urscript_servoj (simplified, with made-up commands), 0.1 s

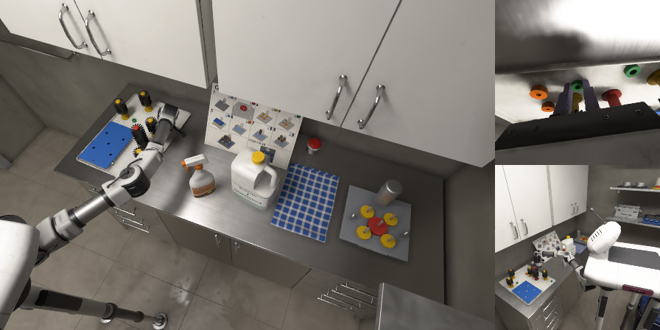R joints 51 94 -104 54 -57 79 95, 865 -204 19, 6 36 -93, -99 13 -1, 20. Torso joints 681. Base. Camera 72 -668 1124, 53 3 -85, 10 -99 3
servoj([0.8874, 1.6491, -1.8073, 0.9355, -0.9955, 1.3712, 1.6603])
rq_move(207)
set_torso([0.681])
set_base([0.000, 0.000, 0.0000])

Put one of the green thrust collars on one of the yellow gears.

servoj([0.9082, 1.6720, -1.7998, 0.9761, -0.9990, 1.3507, 1.6831])
rq_move(232)
set_base([0.000, 0.000, -0.0001])
